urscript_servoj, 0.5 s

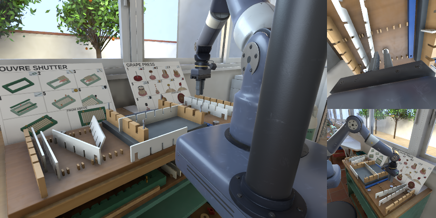R joints 21 54 66 0 60 140, 578 -198 126, 0 0 -100, -33 94 0, 15. Torso joints 513. Base. Camera -182 360 317, 87 -40 -29, -42 -91 2
servoj([0.3658, 0.9497, 1.1448, 0.0004, 1.0509, 2.4403])
rq_move(221)
set_torso([0.513])
set_base([0.000, 0.000, 0.0000])

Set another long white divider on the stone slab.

servoj([0.4143, 1.0663, 1.0296, -0.0096, 1.0425, 2.5913])
